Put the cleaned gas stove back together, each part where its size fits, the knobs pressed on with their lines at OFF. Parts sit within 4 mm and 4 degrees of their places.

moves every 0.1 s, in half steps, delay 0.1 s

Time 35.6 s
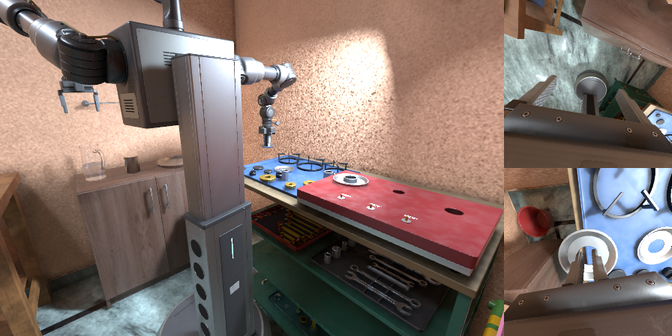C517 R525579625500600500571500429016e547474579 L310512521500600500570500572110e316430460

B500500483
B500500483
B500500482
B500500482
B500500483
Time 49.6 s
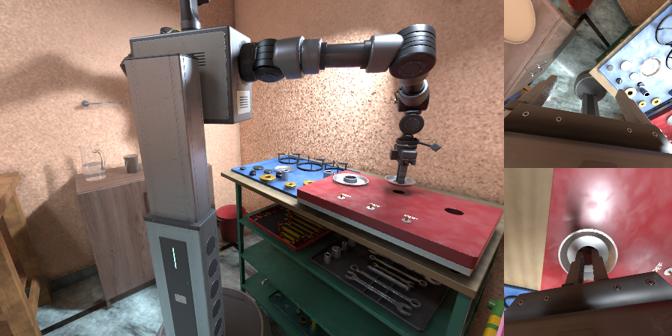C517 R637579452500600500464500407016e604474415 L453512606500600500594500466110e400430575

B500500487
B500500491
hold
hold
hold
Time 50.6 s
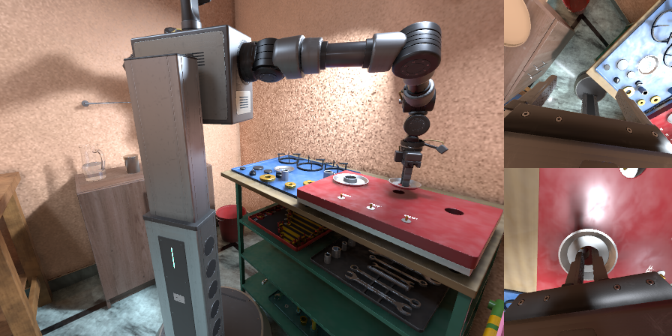C517 R637579446500600500462500408016e603474409 L458511605500600500593500463110e404430577

R528488517500456500500
R525492514500462500500
R517498511500476500500
R510500505500488500500
hold
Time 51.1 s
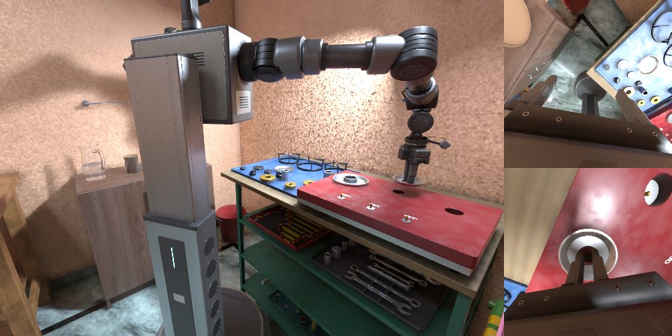C517 R642578450500600500489500401016e604476414 L458512606500600500593500463110e404430577

hold
hold
hold
R493512503e498510494
R485522506
R479530506
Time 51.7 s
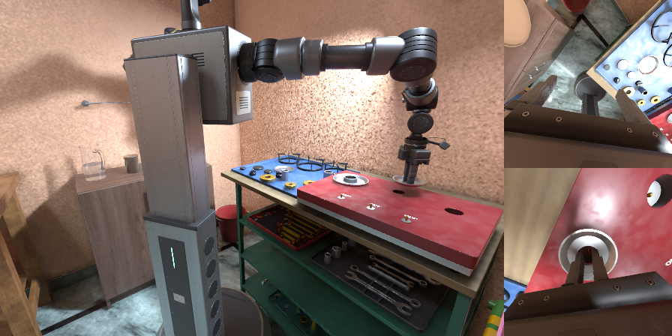C517 R641580450500600500489500401016e604477414 L458512606500600500593500463110e404431577

R479528506
R477530507499498498500
R477528507
R484522504
R494514502
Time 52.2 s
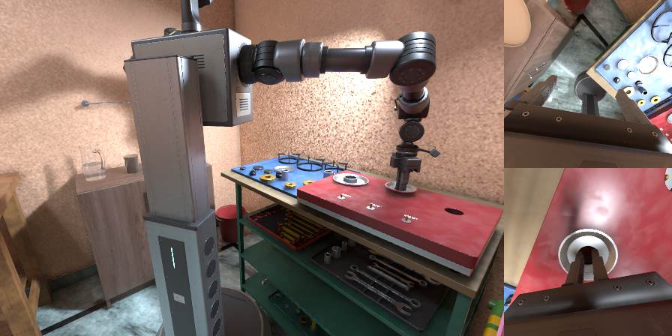C517 R637586451501600500490500400016e604478414 L458512606500600500593500463110e405431576

R500508500
R500506500
hold
hold
R500500500500500500492
hold
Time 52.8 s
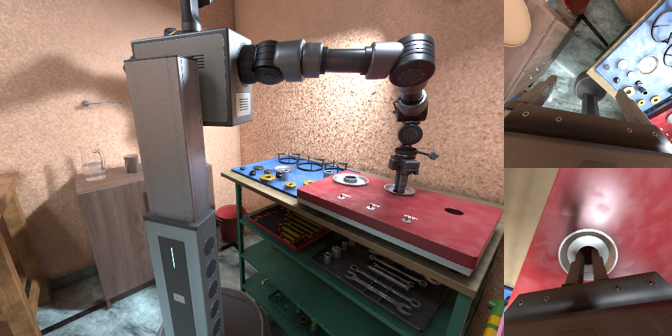C517 R636588452500600500490500400016e605479415 L458512606500600500593500463110e405431576

hold
R500500500500500500496
R498496501
R497476503
R493456509
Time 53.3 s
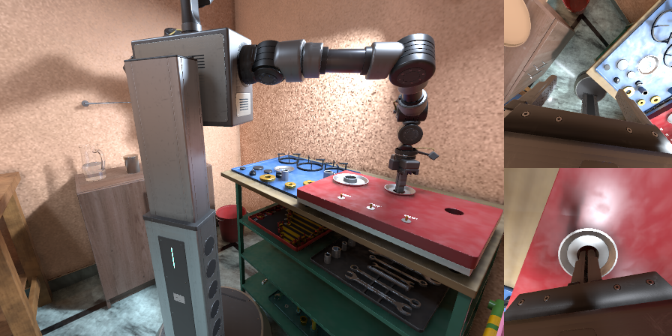C517 R636587452500600500490500400003e605479415 L458512606500600500593500463110e405431576

R478450532
R456458559
R434474591500502500500
R419484614500502500505
R410492624
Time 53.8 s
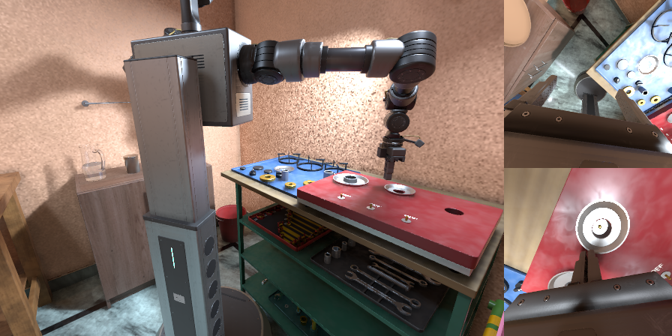C517 R625578467501600500489500401003e605479418 L458511605500600500593500463110e405431576

R409494627501502502500
R409498627501504502500e518526602
R411500626500504500503
R410506624
R408512625500502500500
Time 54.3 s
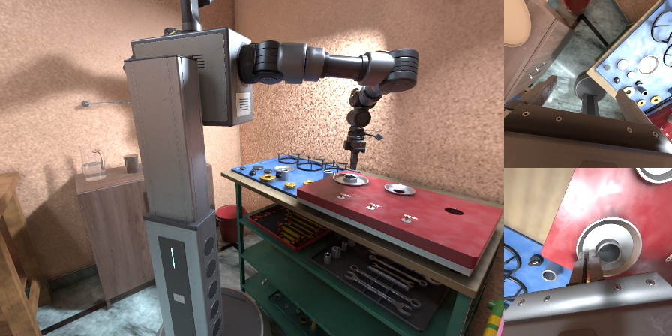C517 R606577494501600500487500401007e609484435 L458511605500600500593500463110e405431576

R408518625501504502500e489530635
R409518627501504502500e479520643
R410518624500504500500e470508646
R408518625e458504649
R410518624500504500500
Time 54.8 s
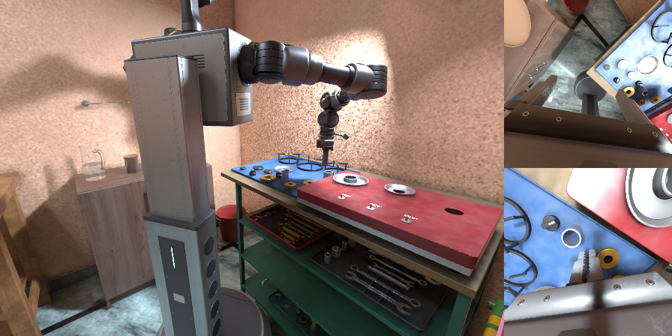C517 R583582526500600500484500401007e603490475 L458512606500600500593500463110e405431576

R410518624
R412518623
R410520624500502500500
R410518624
R409520622502502499500
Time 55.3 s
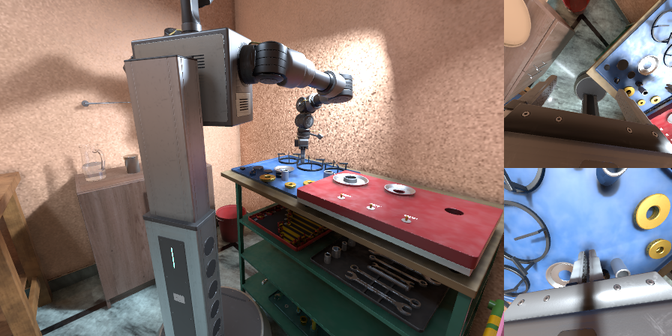C517 R564586553500600499482499402007e590494500 L458512606500600500593500463110e405431576

R416520617
R423524606
R446528576
R469530542
R491524516
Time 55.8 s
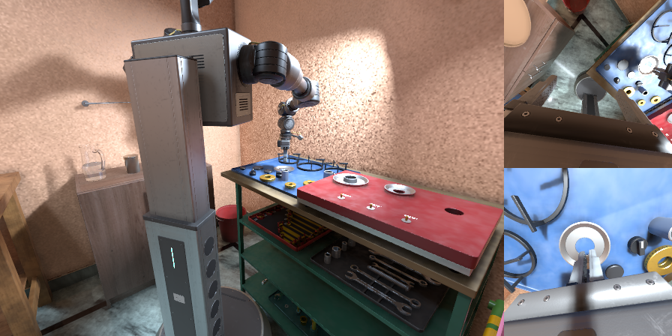C517 R546592577500600500482500402007e563498523 L458512606500600500593500463110e405431576

R498514505
hold
hold
hold
hold
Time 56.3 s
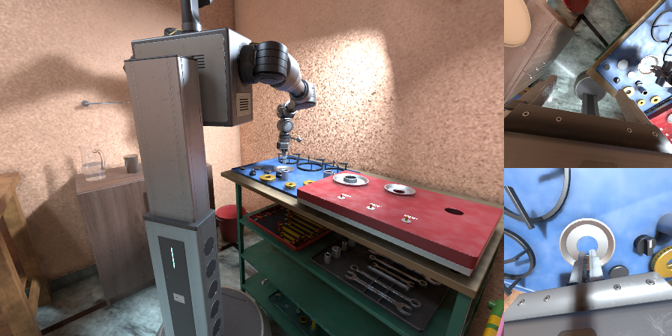C517 R546594578500600500482500402007e560500524 L458512606500600500593500463110e405431576

hold
R501518502
R501536502500502500500
R501550502
R500548500
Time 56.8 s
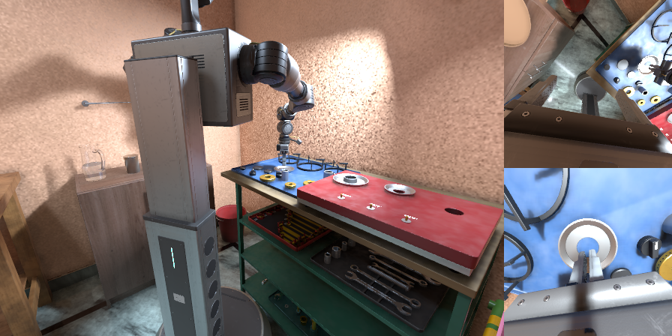C517 R546600578500600500481500402007e557504525 L458512606500600500593500463110e405431576

R498538501
R500526500500502500500
R500514500
R502508499500502500521
R499504498500500500500
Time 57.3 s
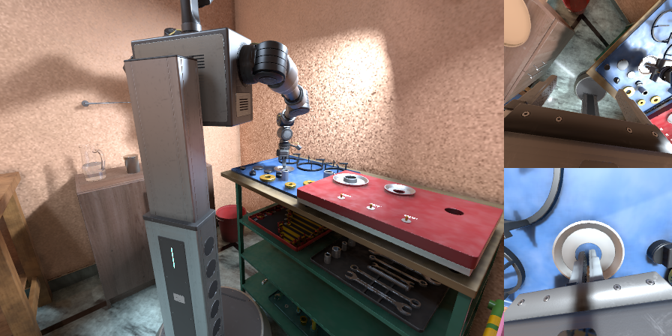C517 R546605578500600500480500402007e553507525 L458511605500600500593500463110e405431576

R499504498500498500500
hold
hold
R500504496
hold
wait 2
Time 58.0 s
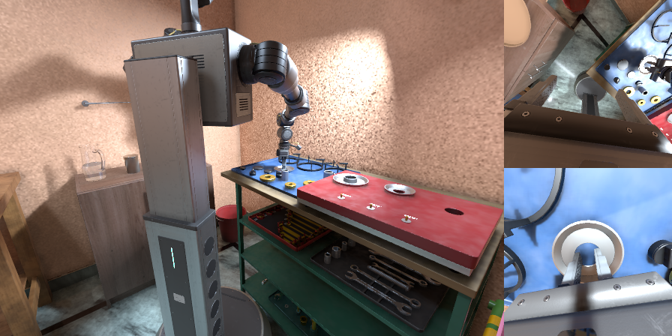C517 R546605579500600500481500402024e553507525 L458512606500600500593500463110e404431576

hold
R502482493
R506458487e540468491
R523440470e574456476
R540442442
R562452410
R576460390
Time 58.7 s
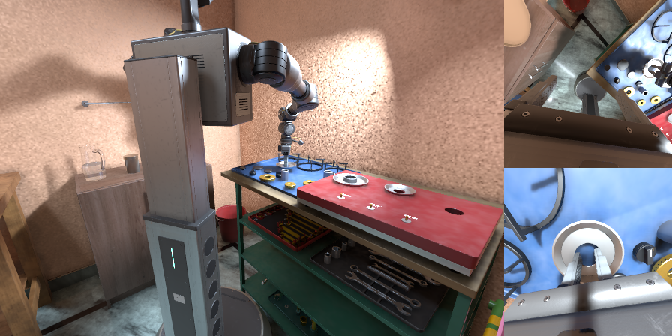C517 R549597573501600500481500402024e565501521 L458512606500600500593500463110e405431576

R585464376
R587466373
R585466374
R585466376e585464380
R583464376
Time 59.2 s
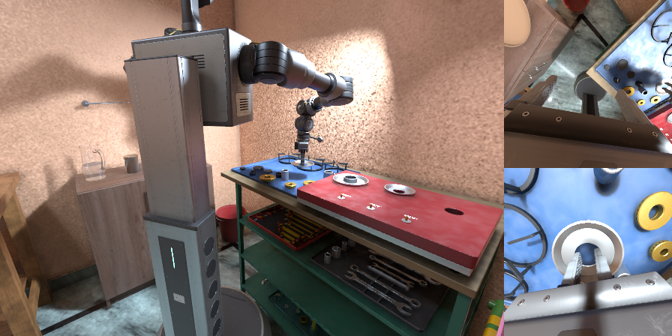C517 R570587543500600501481501402024e596494490 L458512606500600500593500463110e405431576

R583466374
R583466374
R585468376
R585470376
R585474374
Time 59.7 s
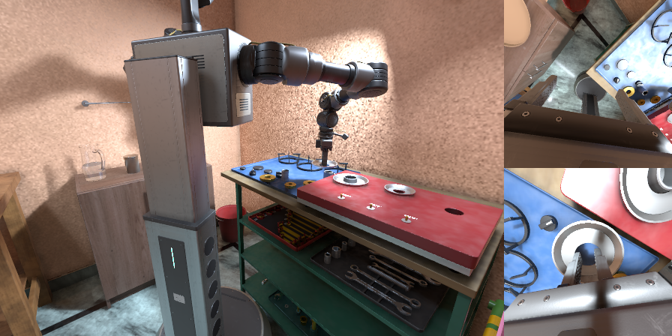C517 R590579514500600501481501402024e608486457 L458512606500600500593500463110e405431576

R585480374
R585486374
R586490373
R585490374
R587490373
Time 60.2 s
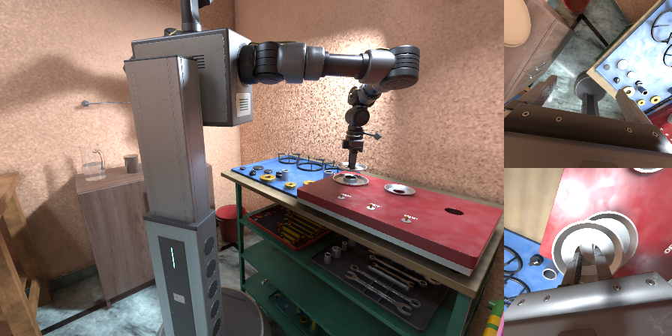C517 R610576484500600500481500402024e607480426 L458512606500600500593500463110e405431576

R587490373
R587490373
R585488376
R585490374
R587490373e480490454
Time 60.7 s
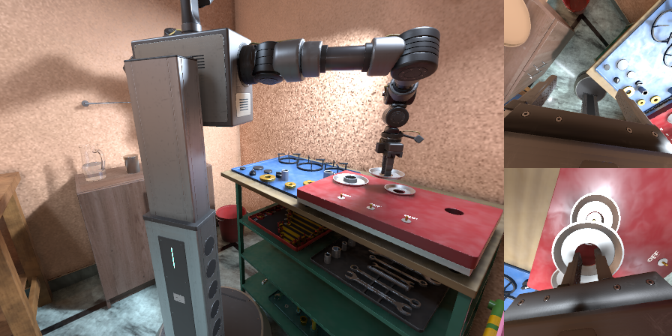C517 R628573457500600500481500402024e603476410 L458511605500600500593500463110e405431576

R585490374e483496468
R587488373e488500481
R585490376
R582492379
R572504396
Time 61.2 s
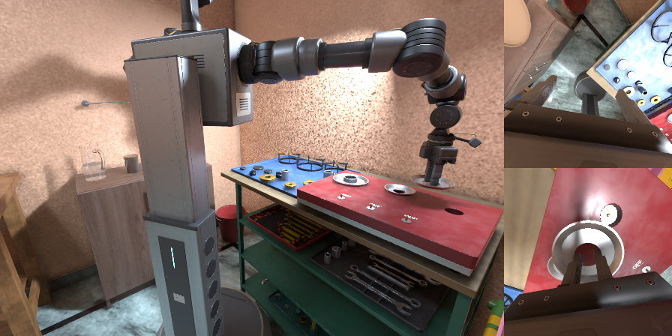C517 R651571424500600501481501402024e600474404 L458511605500600500593500463110e404431576

R557516419
R533530453
R517534477
R504526494
R500514500
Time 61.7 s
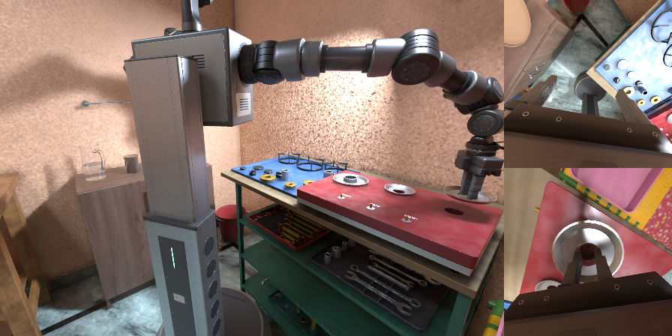C517 R661576410500600501481501402024e603479411 L459512606500600500593500463110e404431576

hold
R498502501
hold
hold
hold
R489516506
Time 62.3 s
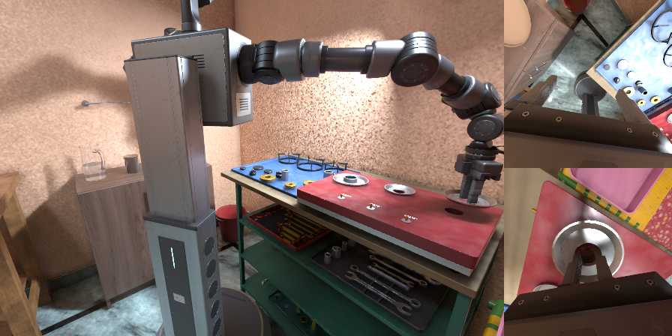C517 R661578409500600500481500402024e603479412 L458512606500600500593500463110e405431576

R480532510
R471544513
R473542513
R479532508
R491518504
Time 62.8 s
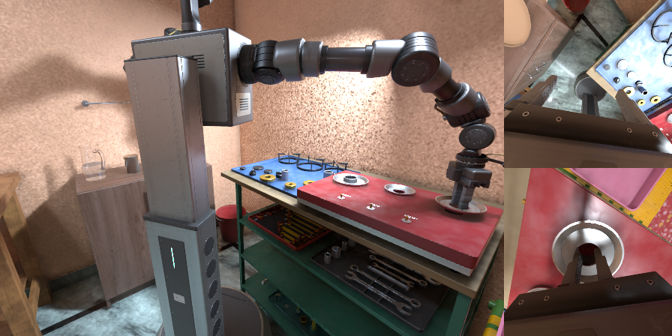C517 R657585412500600500481500402024e603479410 L458512606500600500593500463110e405431576

R498510501
R500506500
hold
hold
hold
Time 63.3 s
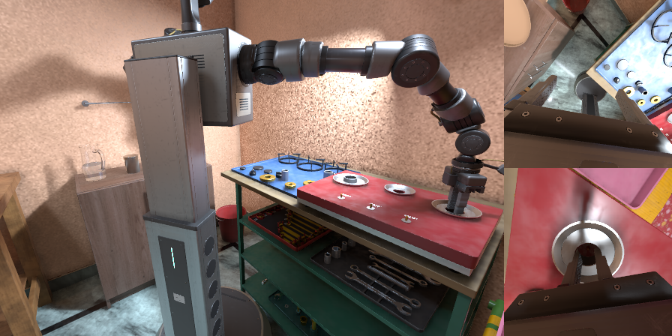C517 R656588412500600500481500402024e603479411 L458512606500600500593500463110e405431576

hold
hold
R498498501
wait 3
R500498500500500500490
R500498500500500500490
R500498500500500500490
R500500500500500500492
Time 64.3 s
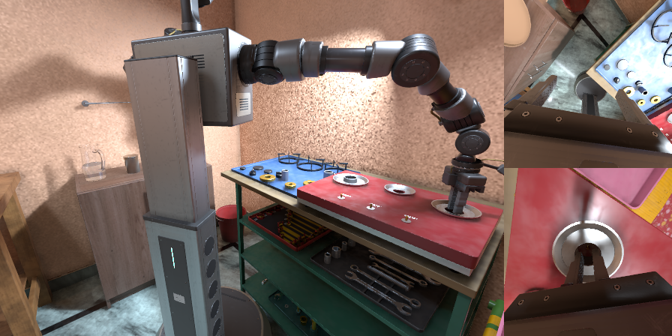C517 R656587412500600500481500402014e603479411 L458512606500600500593500463110e405431576

hold
hold
hold
hold
R498486501
R496464506
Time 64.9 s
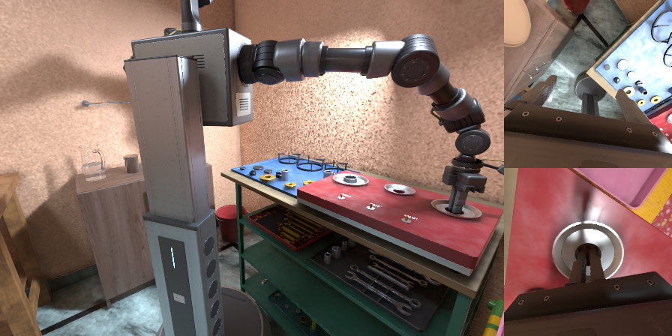C517 R656588412500600500481500402009e603479411 L458512606500600500593500463110e405431576

R487450522
R472454549
R453468584500498500510
R439482615
R429492634498500501522
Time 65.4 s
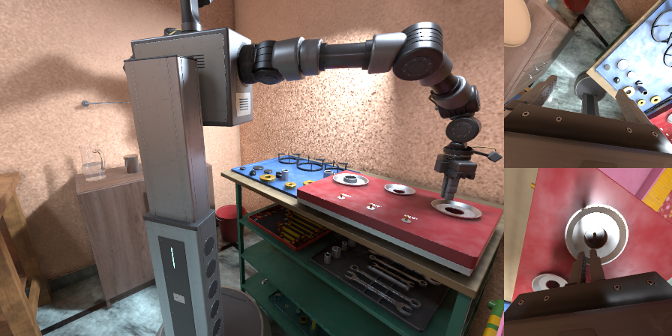C517 R650579423501600500482500402017e600474404 L458511605500600500593500463110e405431576

R425496642
R425498640501500502512
R425498640
R426496637501500502513
R427496639500500500500
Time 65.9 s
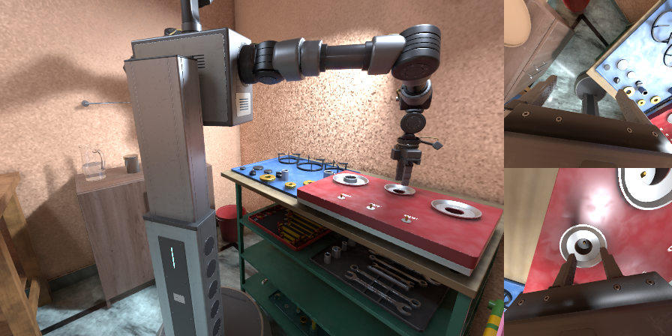C517 R632578456500600500481500402051e604477413 L458512606500600500593500463110e405431576

R425498642500500500508
R425500640e524520602
R424500642e519514613
R425498640
R424500638
